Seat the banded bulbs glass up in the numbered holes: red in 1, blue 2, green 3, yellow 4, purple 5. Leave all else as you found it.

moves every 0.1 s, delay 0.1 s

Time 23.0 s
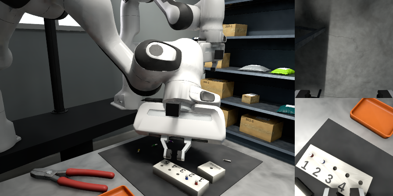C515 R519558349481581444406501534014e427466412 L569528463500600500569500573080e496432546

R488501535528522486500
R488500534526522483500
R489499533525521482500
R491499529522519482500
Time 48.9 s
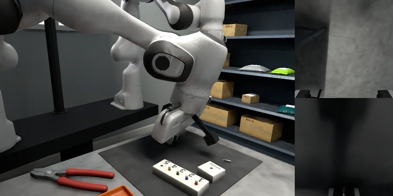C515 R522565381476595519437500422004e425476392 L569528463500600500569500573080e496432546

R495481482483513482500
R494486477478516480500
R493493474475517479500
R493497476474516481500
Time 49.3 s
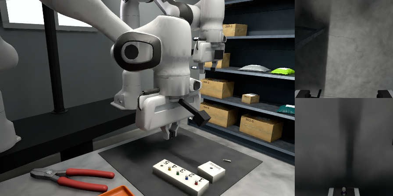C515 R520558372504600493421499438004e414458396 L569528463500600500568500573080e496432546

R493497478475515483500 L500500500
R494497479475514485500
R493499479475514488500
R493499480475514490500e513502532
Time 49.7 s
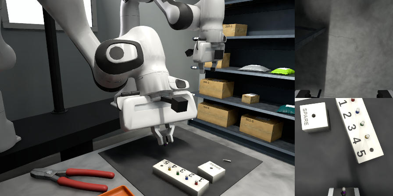C515 R516557362520587454409500459004e412451406 L569528463500600500569500573080e496432546

R494498480475514492500
R495496482476513493500
R495497485479510495500
R497498490484507497500
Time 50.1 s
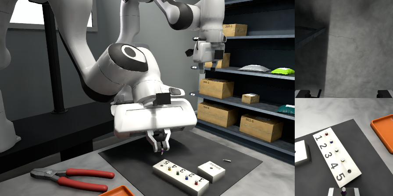C515 R513557353517563424402501478004e417453417 L569528463500600500569500573080e496432546

R499498494490505499500
R499499496494503499500
hold
hold
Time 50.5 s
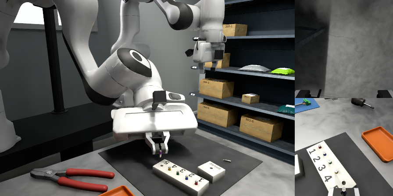C515 R513556351513552415401500485004e420456421 L569528464500600500568500573080e496432546

hold
R501501495
R502502491
R501504490
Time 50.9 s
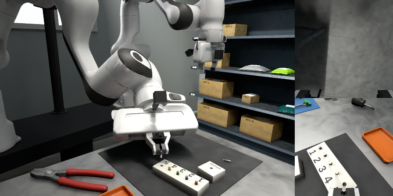C515 R513556349513551415401500485004e420456421 L569528463500600500568500573080e496432546

R501505494500500500500
R501504497
R500503498
hold
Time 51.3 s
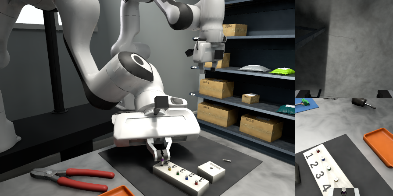C515 R513558347513551415401500485004e422458419 L569528463500600500569500573080e496432546

R500501500
hold
hold
R500502500
R500504500
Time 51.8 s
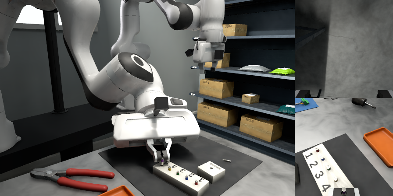C515 R513559347513551415401500485004e422458419 L569528463500600500568500573080e496432546

R499504500
R500503500
R500502500
hold
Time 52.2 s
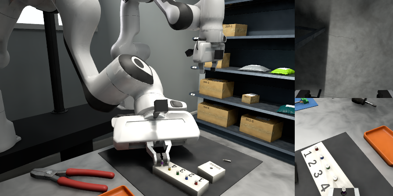C515 R513560347513551415401500485004e423459419 L569528463500600500568500573080e496432546

hold
R500501500500500500510
hold
hold
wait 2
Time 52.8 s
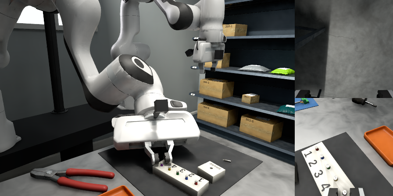C515 R513560347513551415401500484014e423459419 L569528463500600500568500573080e496432546

hold
R496495504503500501500
R493487508507500501500
R490476513511500501500
R487471517513500502500
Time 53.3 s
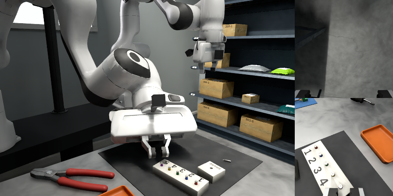C515 R511556349513557419401500484014e420456419 L569528463500600500569500573080e496432546

R486468518514500502500
R486471517514501503500
R489476514512501502500
R492481511509500501500
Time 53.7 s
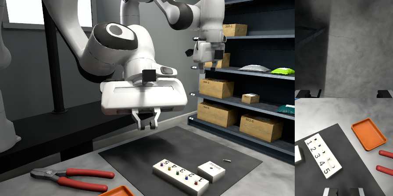C515 R505543357511572432401500485014e407445418 L569528463500600500569500573080e496432546

R494488506506500501500
R497493504504500501500
hold
hold
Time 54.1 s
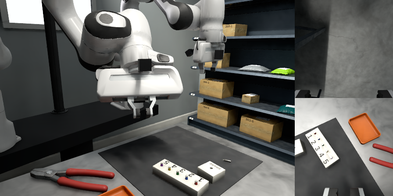C515 R503539360510578438401500484014e400441418 L569528463500600500569500573080e496432546

R500500500
hold
hold
hold
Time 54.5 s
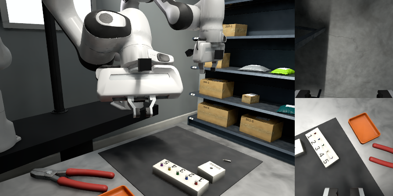C515 R503539360510578438401500484014e400441418 L569528463500600500568500573080e496432546

hold
hold
hold
hold
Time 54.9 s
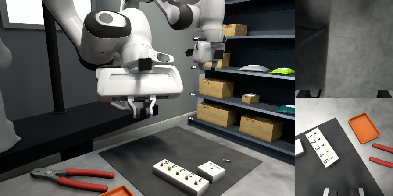C515 R503539360510578438401500484014e400441418 L569528463500600500568500573080e496432546

done
